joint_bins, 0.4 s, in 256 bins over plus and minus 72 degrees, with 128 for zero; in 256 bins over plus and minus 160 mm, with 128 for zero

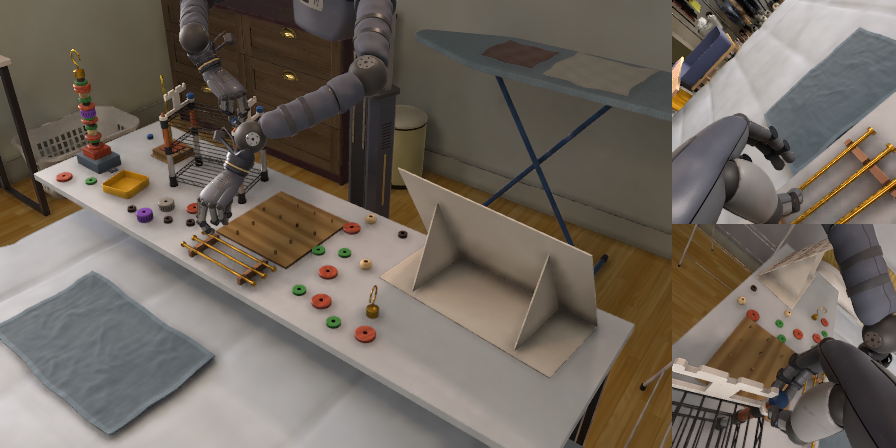R joints 78 -6 -88 59 106 -60 -50, 488 199 252, -1 0 -100, -30 95 0, 12, tips 15 34 124, 23 61 125, 6 60 125, -10 42 56, -22 42 51. L joints 54 49 -69 63 52 -40 34, 660 420 115, 0 0 -100, -99 -17 0, 27, tips 15 -26 124, 24 -68 126, 7 -68 126, -10 -40 66, -21 -39 60. Torso joints 816. Base. Camera 1143 1618 982, -47 -68 -57, -83 56 0

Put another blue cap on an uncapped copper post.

125 126 131 121 132 125 122 0 127 128 129 128 128 128 128 128 128 128 129 127 128 128 128 128 128 128 128 128 128 128 72 128 128 128 128 128 128 128 128 128 128 128 128 128 128 128 128 128 128 128
